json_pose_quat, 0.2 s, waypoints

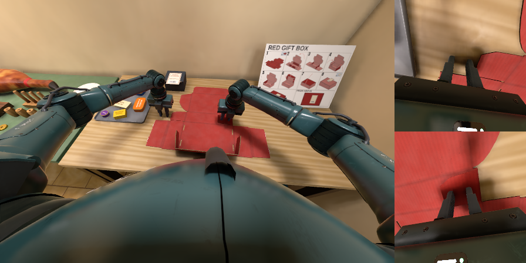R 564 -81 23, 19 7 -98, 2 -100 -7, 26. L 560 245 13, 0 3 -100, 1 -100 -3, 25. Base. Head 7 55. Camera 98 9 534, 58 7 -81, 12 -99 0
{"right": {"position": [0.564, -0.081, 0.023], "rotation": [0.034, -0.995, -0.006, -0.095], "gripper": 0.026}, "left": {"position": [0.560, 0.245, 0.013], "rotation": [0.017, -1.000, -0.004, -0.001], "gripper": 0.025}, "base": [0.000, 0.000, 0.000], "head": [0.122, 0.952]}

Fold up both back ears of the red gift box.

{"right": {"position": [0.564, -0.082, 0.010], "rotation": [0.026, -0.995, -0.005, -0.092]}, "left": {"position": [0.561, 0.231, 0.013], "rotation": [0.018, -1.000, -0.004, -0.001], "gripper": 0.026}}
